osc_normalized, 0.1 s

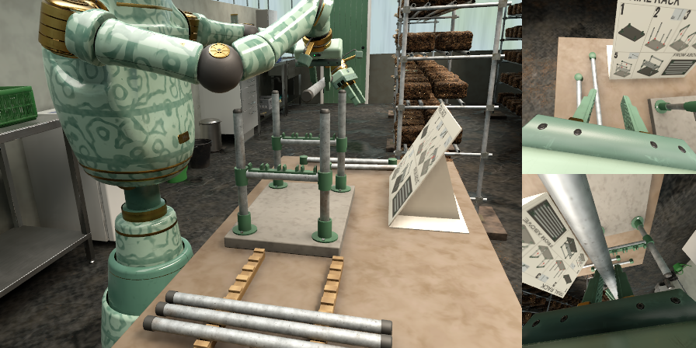R 492 127 364, -1 52 -85, -100 -2 0, 21. L 561 537 265, 56 -15 -81, -26 -97 0, 44. Base. Camera 662 -987 483, -28 91 -30, 96 28 -4

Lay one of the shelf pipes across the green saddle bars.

[0.002, 0.007, -0.138, 0.001, -0.001, -0.011, 0.99, 0.000, 0.000, 0.000, 0.000, 0.000, 0.000, 0.19, 0.000, 0.000, 0.000]
